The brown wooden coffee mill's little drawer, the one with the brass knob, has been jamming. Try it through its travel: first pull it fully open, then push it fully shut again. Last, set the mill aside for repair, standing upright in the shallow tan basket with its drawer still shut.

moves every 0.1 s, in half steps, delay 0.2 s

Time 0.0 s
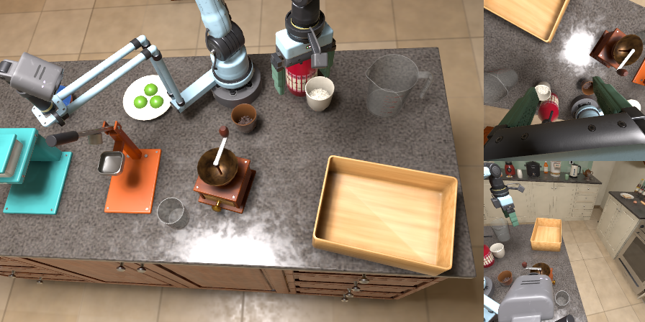C565 R506676371496599489408492461094

hold
R491504490502504500500
R481512474506510501500
R464522453511518502500
R452530436515524501460
R441534424516528500460
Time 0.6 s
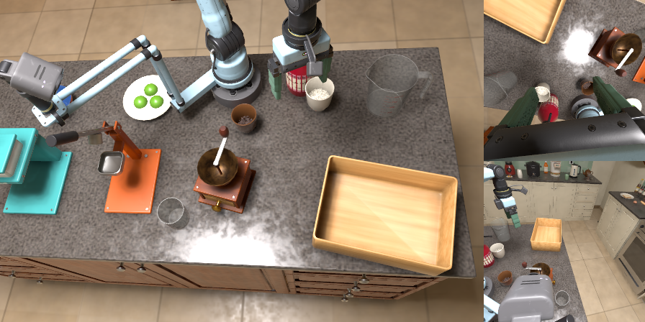C565 R504677368495600492407493465094

R435538419517530502460
R435542419517530502500
R433544419517528502460
R431546420516528500469
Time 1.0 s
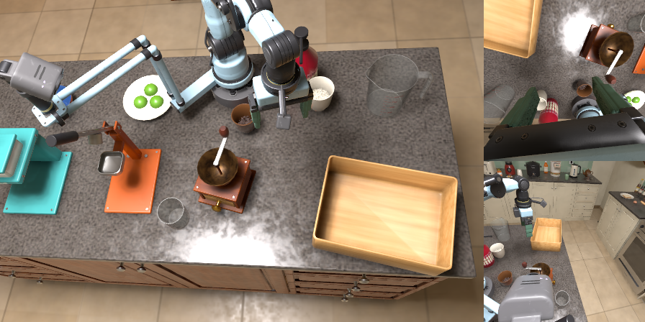C565 R492685353494600504402495483084

R430548422515528503500
R430550424515526503500
R429552429515524503500
R428556431513522501500
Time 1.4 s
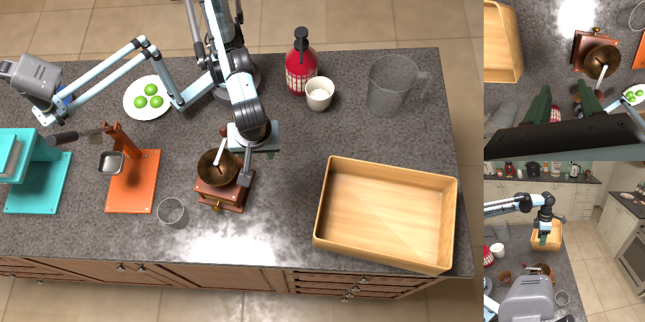C565 R478694337496598517400495502046

R427560435511520502500
R426562440511518502500
R422564443511518502500
R424566448508518500500
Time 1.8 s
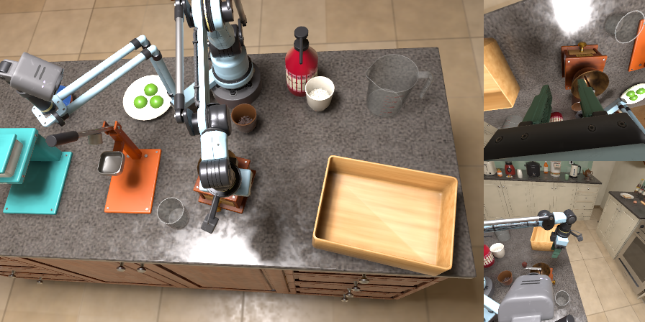C565 R462707322499596528402494518046

R424572450508516500500
R438578466506512501500
R456588488505510503500
R478578510502506501500
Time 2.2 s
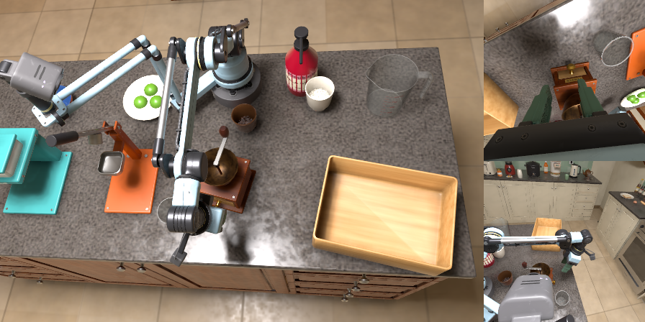C565 R448719313502594533404493527046

R492560518
R499534515
hold
R500502502
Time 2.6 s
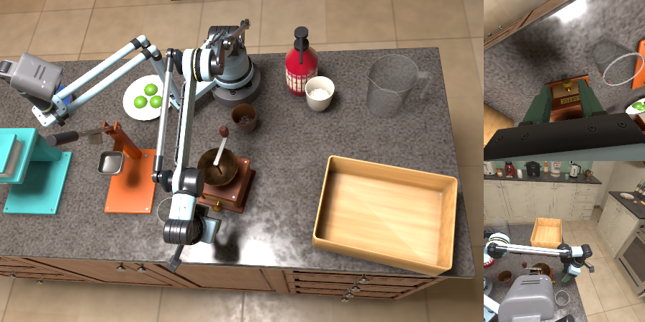C565 R444734315503594535405492531046

hold
hold
R503512512
R506526525
R507538539
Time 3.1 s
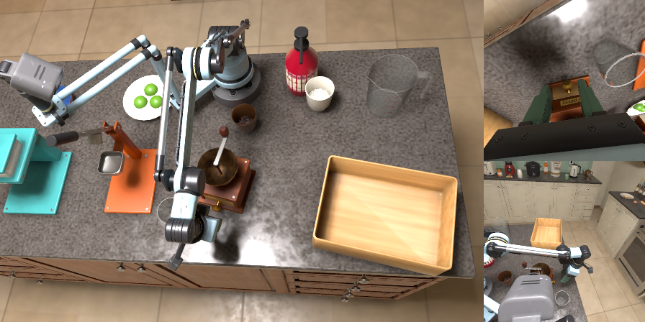C565 R444735315503594535405491531046

R508546543
R507548539
R507544531
R504536524
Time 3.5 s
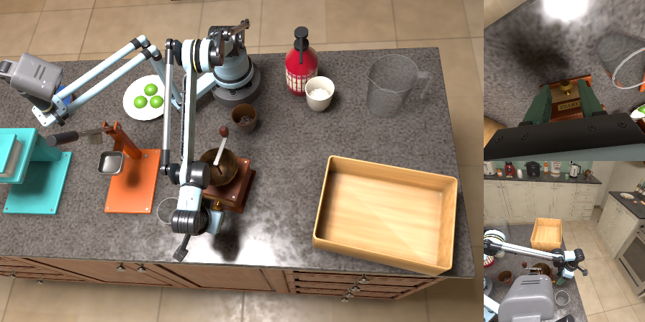C565 R446743323503594535405491531046

R502530516
R500518508
R501508504
hold
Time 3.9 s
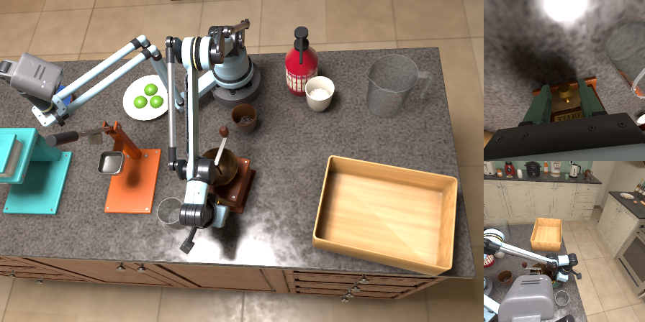C565 R446750327503594535405491531046

R500500500502500500460
R500500500502500500460
R500500500500500500460
R500500500500500500461
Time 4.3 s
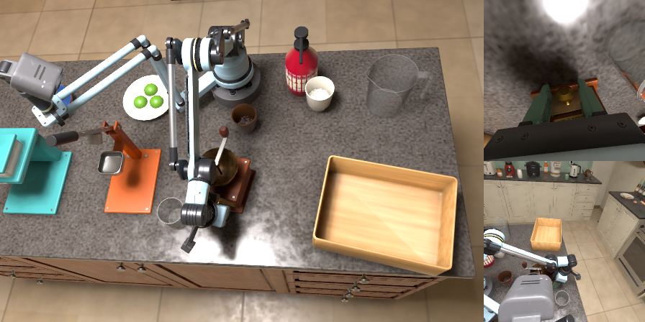C565 R447750327503594535405491531046

hold
hold
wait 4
R495500481
R489500462
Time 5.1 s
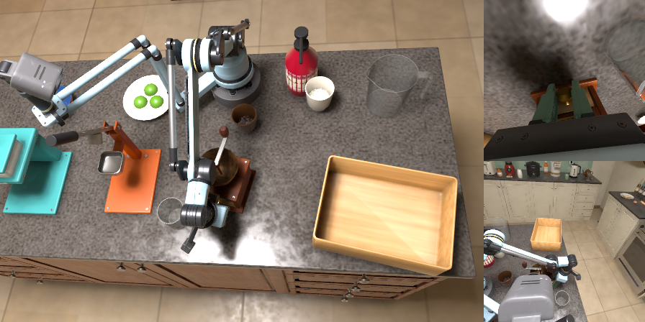C565 R446750327503593535405491531027

R483500448
R483500446
R483500448
R485500454
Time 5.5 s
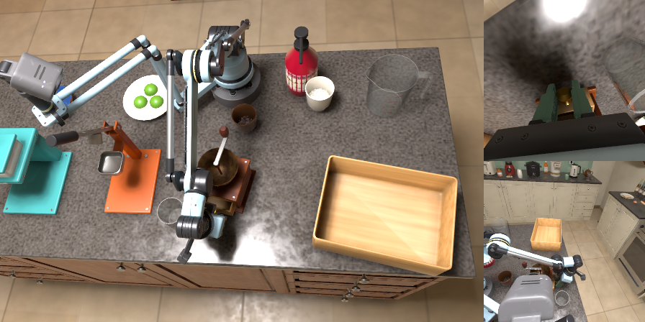C565 R444750319503593536405491530027

R490500467
R493500479
R496500484
R497500486
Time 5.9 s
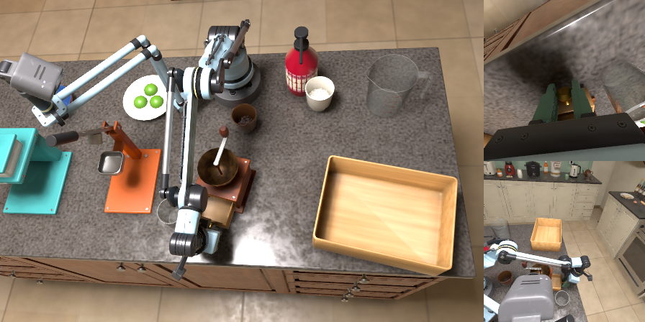C565 R442750312503593536405491530027

hold
hold
R499500496
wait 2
R506500517
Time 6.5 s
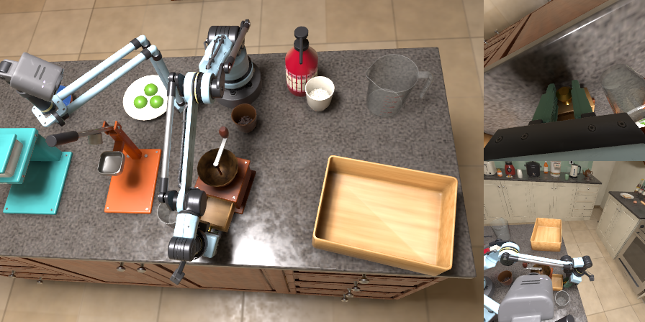C565 R441750310503593536405491530027

R513500536
R517500554
R518500557
R517500554
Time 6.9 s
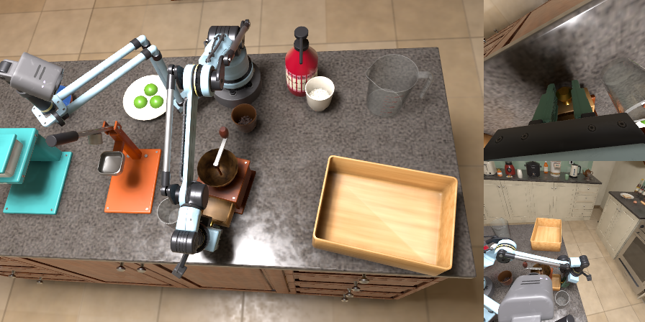C565 R443750316503594535405491530027

R515500546
R509500531
R506500517
R502500510
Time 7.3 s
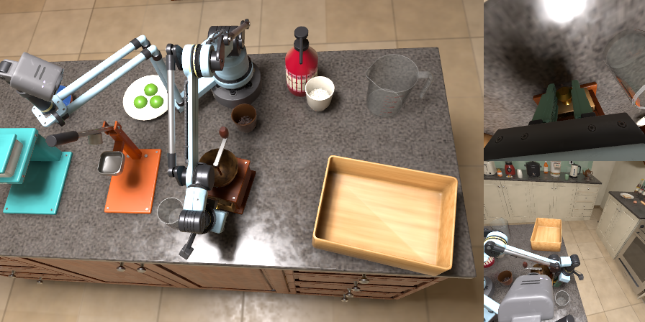C565 R446750325503594535405491530027

R502500508
R502500508
R502500508
hold
